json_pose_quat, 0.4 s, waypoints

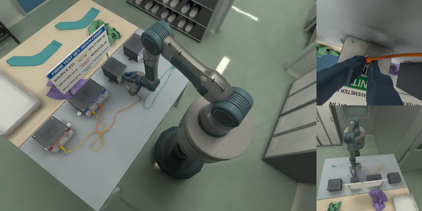R 654 -78 53, 89 1 -45, -1 100 0, 9. Base. Camera 202 390 1082, 13 -37 -92, -86 -50 8
{"arm": {"position": [0.654, -0.078, 0.053], "rotation": [0.524, -0.004, 0.852, 0.003], "gripper": 0.009}, "base": [0.000, 0.000, 0.000]}

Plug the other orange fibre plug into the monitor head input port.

{"arm": {"position": [0.654, -0.078, 0.054], "rotation": [0.530, -0.009, 0.848, 0.002], "gripper": 0.000}}
